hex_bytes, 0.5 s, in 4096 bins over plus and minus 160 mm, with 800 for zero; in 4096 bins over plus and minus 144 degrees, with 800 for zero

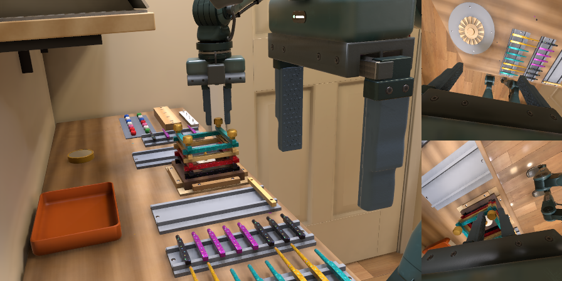R 2 224 807, 0 100 0, 100 0 2, 26. L 82 120 298, 0 100 0, -28 0 96, 110. Base. Camera 322, -2 32 95, 100 6 0

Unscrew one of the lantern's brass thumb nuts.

8048027FD7FF802845E94800800800800800800000800800800
